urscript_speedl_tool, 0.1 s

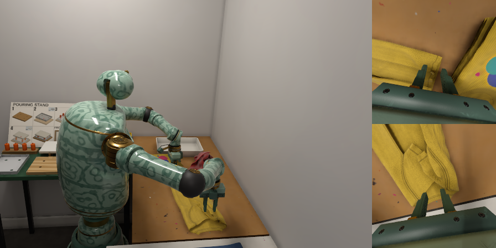R 161 802 1119, 1 100 0, 99 -1 11, 32. L -14 806 1444, 3 99 -11, -25 12 96, 34. Base. Camera 878, 2 34 94, 100 -7 0

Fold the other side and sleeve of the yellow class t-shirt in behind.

speedl(in_tool([0.112, 0.017, -0.009, 0.01, -0.01, 0.46]), a=5) # right
rq_move(182) # right
speedl(in_tool([0.000, 0.000, 0.000, 0.00, 0.00, 0.00]), a=5) # left
rq_move(175) # left
set_base([0.000, 0.000, 0.00])
